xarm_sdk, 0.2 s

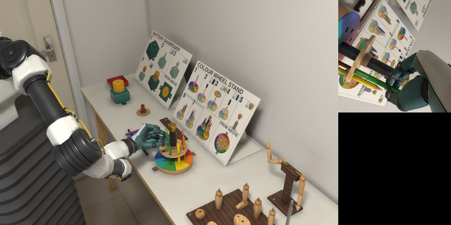R 262 -504 951, 45 -88 -14, 89 45 4, 7, tips 15 35 124, 24 57 126, 7 57 125, -10 41 63, -22 39 57. Base. Camera -662 -943 1746, 76 35 -55, 38 -92 -5
arm.set_servo_cartesian([261.7, -503.6, 950.7, 165.1, 81.9, 101.9])
arm.set_gripper_position(58)
arm.move_thumb(15.1, 35.1, 124.2)
arm.move_index(24.1, 56.9, 125.5)
arm.move_middle(6.7, 56.6, 125.1)
arm.move_ring(-9.6, 40.8, 63.2)
arm.move_little(-21.6, 39.0, 57.1)
base.move(0.0, 0.0, 0.0)

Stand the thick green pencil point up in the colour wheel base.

arm.set_servo_cartesian([266.4, -508.0, 947.2, 178.2, 78.2, 114.8])
arm.set_gripper_position(0)
arm.move_thumb(15.7, 38.0, 123.4)
arm.move_index(23.7, 55.1, 125.4)
arm.move_middle(6.5, 55.9, 125.3)
arm.move_ring(-9.6, 40.8, 63.5)
arm.move_little(-21.4, 39.1, 57.1)
base.move(0.0, -0.1, 0.0)
